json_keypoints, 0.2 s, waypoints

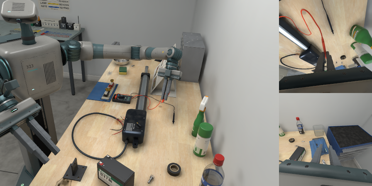R 733 -323 1251, 80 15 -58, 18 -98 0, 27. L 657 417 1063, 17 -50 -85, 97 21 7, 8. Base. Camera 1175 -521 1721, -51 69 -51, 78 62 6
{"right": {"points": [636.5, -340.1, 1320.9, 728.4, -299.3, 1251.2, 736.9, -345.7, 1251.2]}, "left": {"points": [636.3, 477.2, 1165.0, 670.8, 420.4, 1064.2, 643.4, 414.4, 1062.1]}, "base": [0.0, 0.0, 0.000]}

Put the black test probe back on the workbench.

{"right": {"points": [636.8, -340.3, 1320.7, 728.6, -299.5, 1251.0, 737.1, -345.9, 1251.1]}, "left": {"points": [661.3, 498.0, 1149.0, 691.9, 441.5, 1047.2, 672.8, 435.3, 1046.8]}}
